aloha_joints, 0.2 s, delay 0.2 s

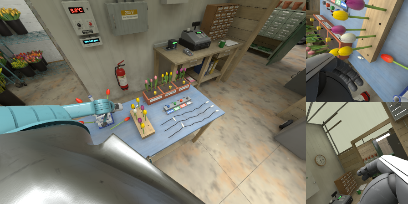R joints 95 50 -38 126 -127 79 -61, 435 -153 854, 57 79 -22, 81 -51 27, 96, tips 15 -12 123, 21 106 124, 4 106 125. L joints -42 61 8 123 10 -58 4, 278 506 216, -2 69 -72, -89 31 33, 30, tips 15 -24 124, 22 -69 126, 4 -69 125. Torso joints 522. Base. Head 34 49. Camera 83 44 777, 55 37 -75, 56 -83 0
[-0.726, 1.072, 0.140, 2.141, 0.169, -1.020, 0.079, 0.31, 0.015, -0.024, 0.124, 0.022, -0.069, 0.126, 0.004, -0.069, 0.125, 1.666, 0.876, -0.658, 2.199, -2.210, 1.370, -1.071, 1.00, 0.015, -0.012, 0.123, 0.021, 0.106, 0.124, 0.004, 0.106, 0.125, 0.522, 0.000, 0.000, 0.000, 0.599, 0.849]

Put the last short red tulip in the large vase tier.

[-0.749, 1.087, 0.212, 2.225, 0.222, -1.098, 0.090, 0.36, 0.015, -0.021, 0.124, 0.022, -0.072, 0.126, 0.004, -0.072, 0.125, 1.666, 0.876, -0.658, 2.199, -2.210, 1.370, -1.071, 1.00, 0.015, -0.012, 0.123, 0.021, 0.106, 0.124, 0.004, 0.106, 0.125, 0.522, 0.000, 0.000, 0.000, 0.599, 0.849]
